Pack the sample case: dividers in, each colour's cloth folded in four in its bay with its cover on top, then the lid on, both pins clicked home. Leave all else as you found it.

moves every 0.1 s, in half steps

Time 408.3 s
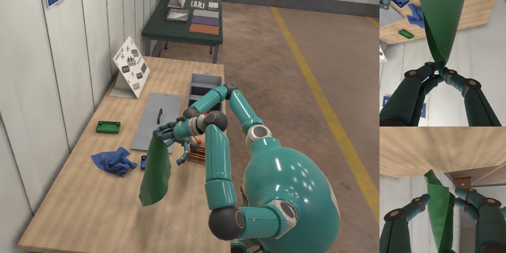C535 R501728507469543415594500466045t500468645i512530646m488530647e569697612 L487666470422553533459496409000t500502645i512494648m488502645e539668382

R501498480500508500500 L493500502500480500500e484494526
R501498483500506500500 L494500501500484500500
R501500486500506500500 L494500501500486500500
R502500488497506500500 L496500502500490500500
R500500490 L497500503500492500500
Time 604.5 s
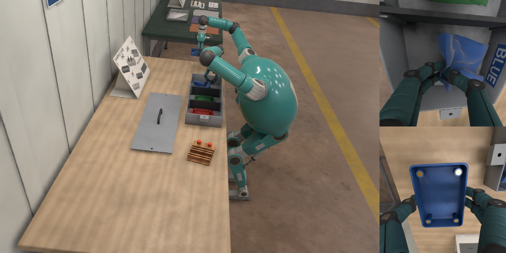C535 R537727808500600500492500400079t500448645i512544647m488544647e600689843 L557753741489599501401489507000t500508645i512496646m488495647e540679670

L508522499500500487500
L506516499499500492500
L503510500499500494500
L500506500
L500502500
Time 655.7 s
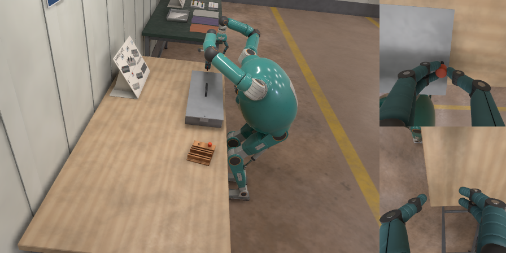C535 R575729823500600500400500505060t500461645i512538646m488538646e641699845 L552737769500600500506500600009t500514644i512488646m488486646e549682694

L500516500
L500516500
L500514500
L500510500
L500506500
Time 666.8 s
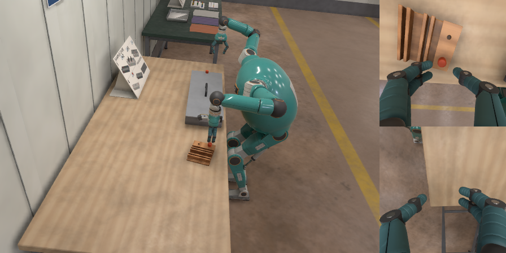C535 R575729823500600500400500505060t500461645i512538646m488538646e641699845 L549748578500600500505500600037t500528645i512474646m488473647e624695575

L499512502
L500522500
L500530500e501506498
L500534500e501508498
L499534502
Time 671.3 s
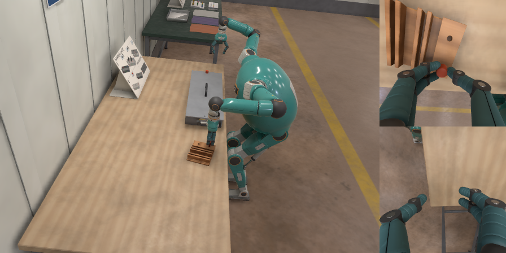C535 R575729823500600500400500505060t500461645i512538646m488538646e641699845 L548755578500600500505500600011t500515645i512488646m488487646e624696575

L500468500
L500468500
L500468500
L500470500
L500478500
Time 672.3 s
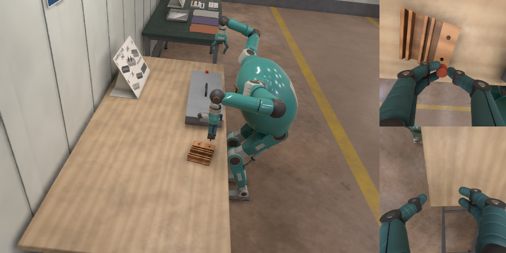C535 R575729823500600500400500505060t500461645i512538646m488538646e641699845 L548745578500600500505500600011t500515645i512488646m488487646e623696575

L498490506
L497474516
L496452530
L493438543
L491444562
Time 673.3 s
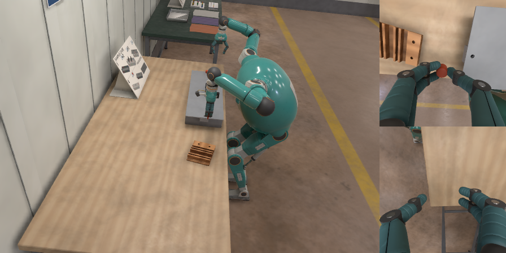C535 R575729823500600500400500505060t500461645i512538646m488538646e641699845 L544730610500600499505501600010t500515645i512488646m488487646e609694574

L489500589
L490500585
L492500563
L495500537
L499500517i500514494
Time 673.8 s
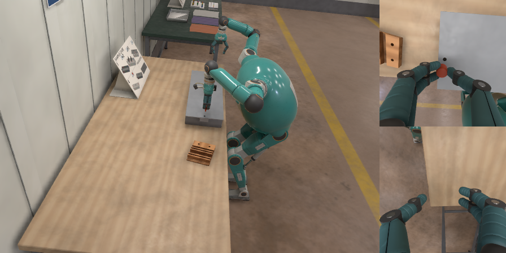C535 R575729823500600500400500505060t500461645i512538646m488538646e641699845 L542730627500600499505501600010t500515645i512488646m488487646e595692576

L499500504
hold
hold
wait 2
L500504500
L500508503
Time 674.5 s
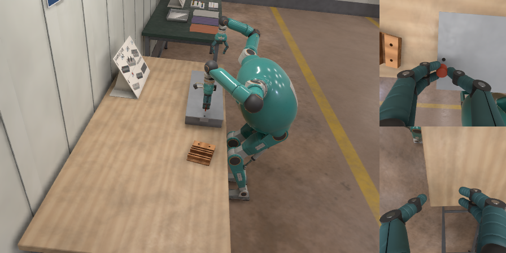C535 R575729823500600500400500505060t500461645i512538646m488538646e641699845 L542731627500600500505500600010t500515645i512488646m488487646e595692576

L499512504
L499518504
L499516504
L500510503
hold
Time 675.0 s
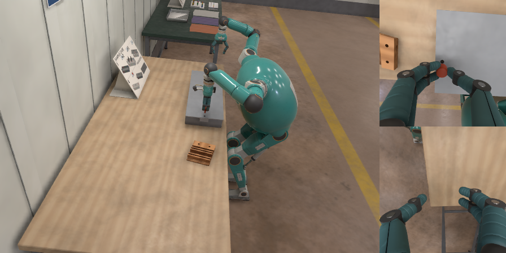C535 R575729823500600500400500505060t500461645i512538646m488538646e641699845 L542734628500600500505500600010t500515645i512488646m488487646e594692576

hold
hold
L500502500
L500504500
L498510499
L498514499
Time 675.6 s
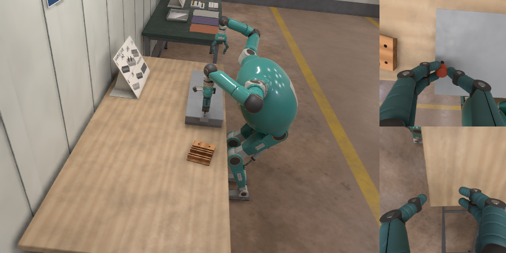C535 R575729823500600500400500505060t500461645i512538646m488538646e641699845 L542736628500600500505500600010t500515645i512488646m488487646e595692576

L500516500
L500516500
L500516500
L500514500
L500512500
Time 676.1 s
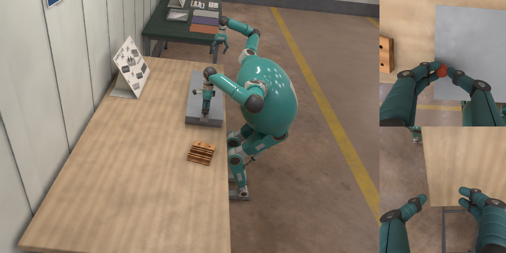C535 R575729823500600500400500505060t500461645i512538646m488538646e641699845 L542740628500600500505500600010t500515645i512488646m488487646e596692576

L500508500
hold
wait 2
L500502500
L500504500
L500508500
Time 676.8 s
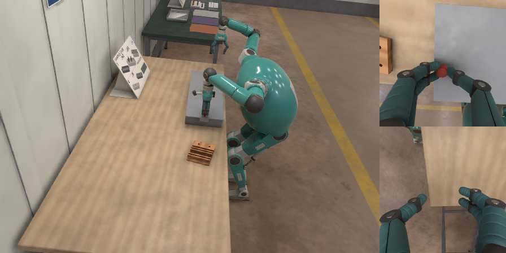C535 R575729823500600500400500505060t500461645i512538646m488538646e641699845 L542741628500600500505500600010t500515645i512488646m488487646e596693576

L500510500
L500512500
L500512500
L500508500
L500504500
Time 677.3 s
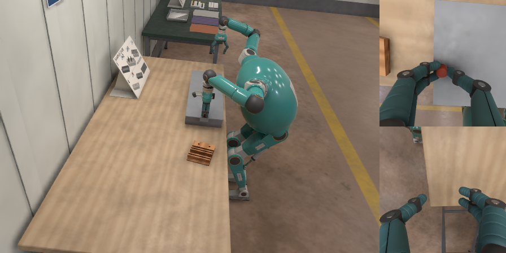C535 R575729823500600500400500505060t500461645i512538646m488538646e641699845 L542744628500600500505500600010t500515644i512488646m488487646e596693576

L500504500t500480491i500515493m500518492
Lt500478489i500517492m500520491
Lt500475487i500519491m500522489
Lt500474486i500520490m500523489
hold
L500504500
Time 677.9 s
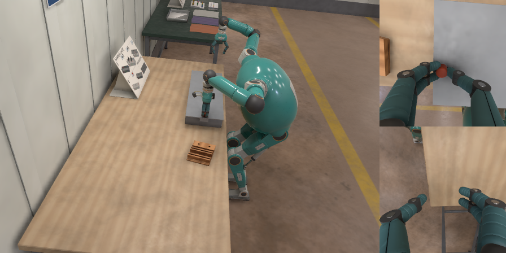C535 R575729823500600500400500505060t500461645i512538646m488538646e641699845 L542744628500600500505500600010t500514644i512488646m488487646e596693576

L500506500
L500510500
L500514500
L500516500
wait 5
L500510500
L500506500
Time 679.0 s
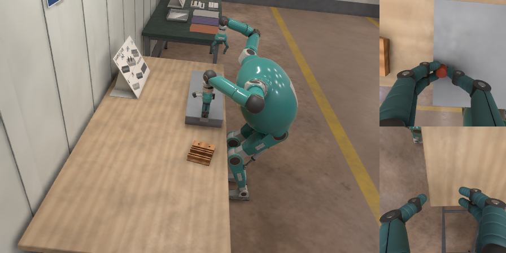C535 R575730824500600500400500505060t500461645i512538646m488538646e641699845 L542744628500600500505500600009t500514644i512488645m488487646e596693576

L500502500
L500498500
L500494500
L500492500t500476488i500519492m500521491
L500490500t500475487i500519491m500521490
Lt500474486i500520490m500523489
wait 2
L500494500t500486494i500511496m500512495
L500498500t500500501i500501500m500501500
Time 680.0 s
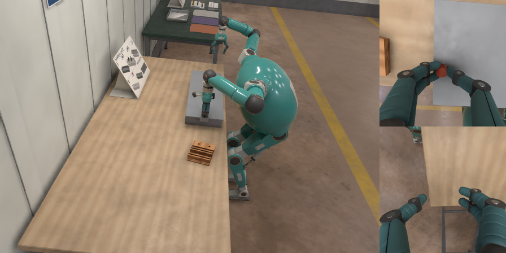C535 R575729823500600500400500505060t500461645i512538646m488538646e641699845 L542744628500600500505500600010t500514644i512488646m488487647e596693576

L500500500t500501500i500499500m500499500
Lt500502500i500497500m500497500
L500502500t500503499i500497499m500497499
Lt500508499i500491499m500491499
Lt500513500i500487500m500487499
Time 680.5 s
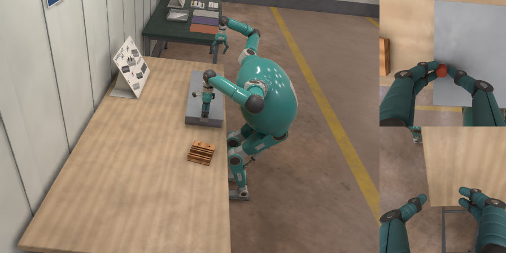C535 R575729823500600500400500505060t500461645i512538646m488538646e641699845 L542744628500600500505500600020t500520645i512483646m488482647e596693576

Lt500509501m500490500
hold
hold
hold
L500488500t500509500i500491500m500492500
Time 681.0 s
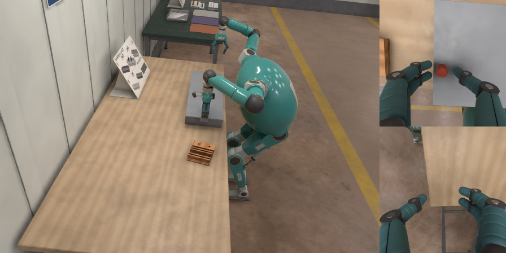C535 R575729823500600500400500505060t500461645i512538646m488538646e641699845 L542744628500600500505500600039t500529645i512472646m488472646e596693576

L500472497t500517500i500483500m500483500
L502446494t500519500i500481500m500481500
L506428487i500487500
L512432466
L521446445e538506492
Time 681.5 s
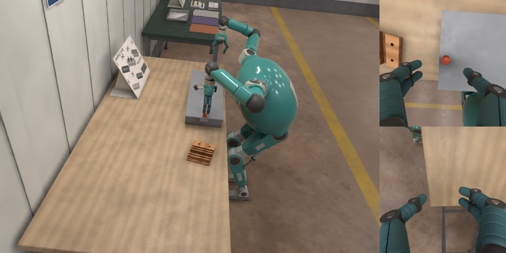C535 R575730824500600500400500505060t500461645i512538646m488538646e641699845 L543730624500600500505500600079t500548646i512453647m488453647e598692576

L528466430
L529482423
L532488420
L532488420e567500500
L532488420e569488507
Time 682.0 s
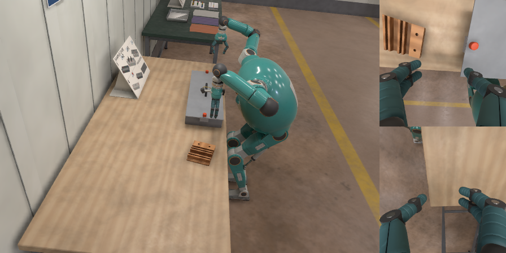C535 R575729823500600500400500505060t500461645i512538646m488538646e641699845 L551723603500600501505499600080t500549646i512452647m488452646e615694574

L532488420e568478514
L532488420e555484514
L530488419e545492511
L530488419e540486514
L529490423e533486514
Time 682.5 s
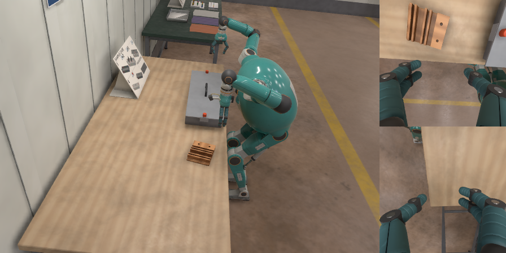C535 R575729823500600500400500505060t500461645i512538646m488538646e641699845 L560720580500600501505499600080t500549646i512452647m488452646e630690578

L523492444
L515496466
L505498484
hold
hold
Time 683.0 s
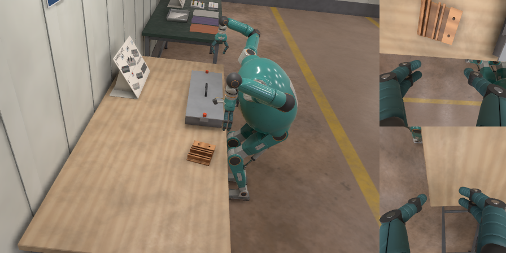C535 R575729823500600500400500505060t500461645i512538646m488538646e641699845 L564719571500600501505499600080t500549646i512452647m488452646e633689579

hold
hold
hold
hold
hold
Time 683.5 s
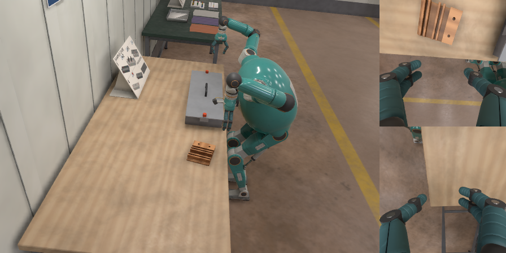C535 R575729823500600500400500505060t500461645i512538646m488538646e641699845 L564719571500600500505500600080t500549646i512452647m488452646e633689579

hold
hold
hold
hold
hold
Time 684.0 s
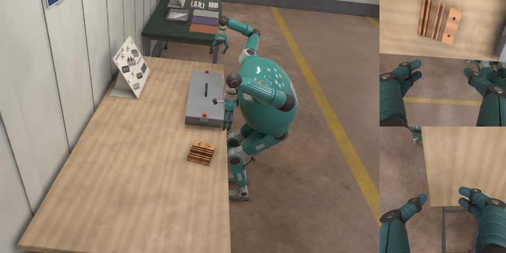C535 R575729823500600500400500505060t500461645i512538646m488538646e641699845 L564719571500600500505500600080t500549646i512452647m488452646e633689579

done
